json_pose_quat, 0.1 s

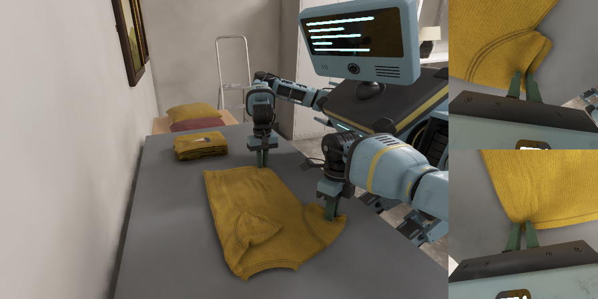R 462 -140 15, 1 1 -100, 100 2 1, 12. L 378 203 15, 1 1 -100, -86 -52 -2, 12. Base. Camera 755 709 483, -15 -90 -41, -98 19 -6
{"right": {"position": [0.462, -0.140, 0.015], "rotation": [0.000, -0.700, -0.714, -0.004], "gripper": 0.012}, "left": {"position": [0.378, 0.203, 0.015], "rotation": [0.007, -0.871, 0.491, -0.004], "gripper": 0.012}, "base": [0.000, 0.000, 0.000]}

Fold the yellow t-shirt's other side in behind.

{"right": {"position": [0.466, -0.140, 0.013], "gripper": 0.008}, "left": {"position": [0.382, 0.205, 0.012], "rotation": [0.006, -0.871, 0.491, -0.004], "gripper": 0.007}}
